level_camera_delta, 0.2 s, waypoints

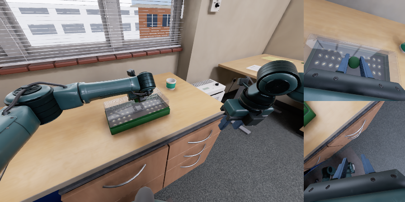R 274 311 278, 0 98 21, 100 -2 5, 41. L -84 337 500, -30 72 63, 89 -2 45, 31. Base. Head -3 36. Camera 1204, 0 59 81, 100 0 0

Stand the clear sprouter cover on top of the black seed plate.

R500500500 L501505502496500500469 B500500500
